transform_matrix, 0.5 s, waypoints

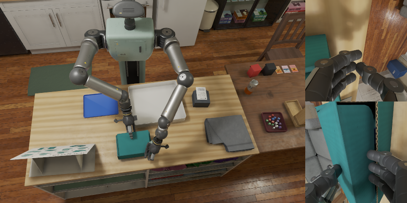R 605 -19 104, 63 13 -77, -77 -2 -64, 43, tips 0 -32 145, 23 26 146, 0 28 146, -23 28 147. L 762 94 76, 37 -31 -87, 92 6 38, 0, tips 0 8 144, 23 0 145, 0 -6 147, -23 -6 146. Base. Camera 1190 21 1584, -49 7 -87, 7 100 4
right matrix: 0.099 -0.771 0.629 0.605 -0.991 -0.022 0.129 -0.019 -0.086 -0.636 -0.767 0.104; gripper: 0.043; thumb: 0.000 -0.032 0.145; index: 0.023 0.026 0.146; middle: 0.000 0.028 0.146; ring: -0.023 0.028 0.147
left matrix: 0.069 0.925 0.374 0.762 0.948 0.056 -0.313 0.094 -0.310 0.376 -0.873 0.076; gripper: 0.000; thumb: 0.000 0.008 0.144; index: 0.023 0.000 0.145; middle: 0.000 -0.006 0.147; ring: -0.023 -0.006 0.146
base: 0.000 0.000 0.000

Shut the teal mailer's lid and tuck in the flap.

right matrix: 0.059 -0.955 0.292 0.601 -0.993 -0.026 0.116 -0.019 -0.103 -0.297 -0.949 0.102; gripper: 0.036; thumb: 0.000 -0.026 0.144; index: 0.023 0.030 0.147; ring: -0.023 0.028 0.146
left matrix: 0.068 0.924 0.376 0.761 0.947 0.058 -0.315 0.094 -0.313 0.377 -0.872 0.074; gripper: 0.001; thumb: 0.000 0.005 0.144; index: 0.023 -0.003 0.146; middle: 0.000 -0.004 0.146
